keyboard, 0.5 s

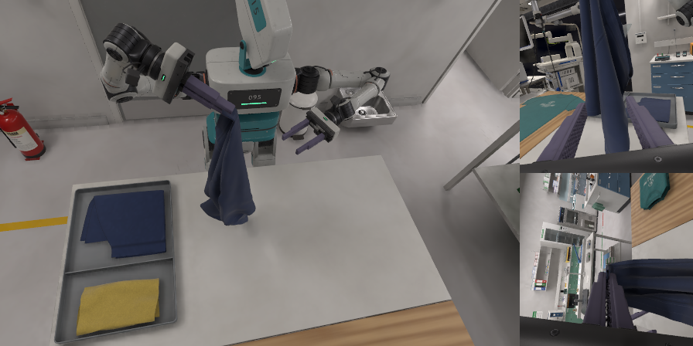R -17 529 529, 88 37 -29, -38 92 3, 3. L 204 838 697, -79 10 -61, -61 0 79, 63. Base. Camera 1194, 9 83 56, 99 -11 0

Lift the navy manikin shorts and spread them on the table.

R> x3
